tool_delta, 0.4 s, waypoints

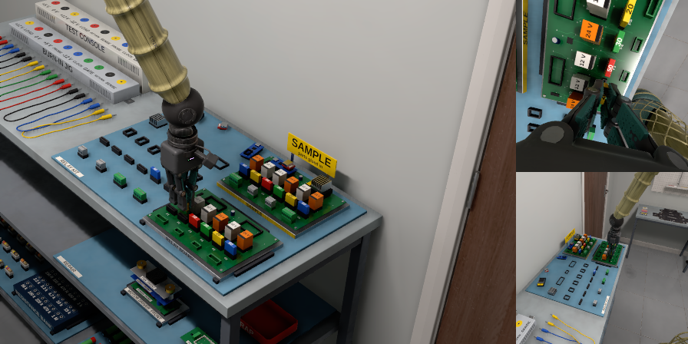R -106 1059 1453, 0 100 -1, -73 -1 -69, 8. Base. Camera 1147, 3 56 83, 100 -6 0

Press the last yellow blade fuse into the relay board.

R497497516500500500492 B500500500
